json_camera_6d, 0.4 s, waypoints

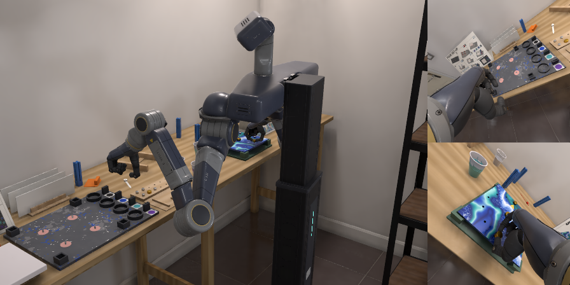R 201 -4 2426, 0 93 37, -90 -16 41, 6, tips 17 32 107, 18 61 108, 7 45 63, -10 43 56, -22 41 51. L -276 109 1534, 0 93 37, 88 17 -45, 15, tips 17 -26 107, 17 -68 108, 6 -44 74, -10 -40 66, -21 -39 60. Base. Camera 934, 0 -93 -36
{"right": {"position": [0.201, -0.004, 2.426], "rotation": [-0.438, 0.328, -0.837, -0.899, -0.161, 0.408], "gripper": 0.006, "thumb": [0.017, 0.032, 0.107], "index": [0.018, 0.061, 0.108], "middle": [0.007, 0.045, 0.063], "ring": [-0.010, 0.043, 0.056], "little": [-0.022, 0.041, 0.051]}, "left": {"position": [-0.276, 0.109, 1.534], "rotation": [0.480, -0.321, 0.816, 0.877, 0.175, -0.447], "gripper": 0.015, "thumb": [0.017, -0.026, 0.107], "index": [0.017, -0.068, 0.108], "middle": [0.006, -0.044, 0.074], "ring": [-0.010, -0.040, 0.066], "little": [-0.021, -0.039, 0.060]}, "base": [0.000, 0.000, 0.000]}

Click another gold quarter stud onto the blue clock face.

{"right": {"position": [0.199, -0.002, 2.426], "rotation": [-0.438, 0.328, -0.837, -0.899, -0.160, 0.408], "gripper": 0.000, "thumb": [0.018, 0.036, 0.104], "index": [0.019, 0.054, 0.105], "middle": [0.007, 0.044, 0.064], "ring": [-0.010, 0.043, 0.056], "little": [-0.021, 0.041, 0.051]}, "left": {"position": [-0.276, 0.109, 1.534], "rotation": [0.480, -0.321, 0.817, 0.877, 0.178, -0.446], "gripper": 0.016, "thumb": [0.017, -0.026, 0.107], "index": [0.017, -0.068, 0.108], "middle": [0.006, -0.044, 0.073], "ring": [-0.010, -0.040, 0.066], "little": [-0.021, -0.039, 0.060]}, "base": [0.000, 0.000, 0.000]}
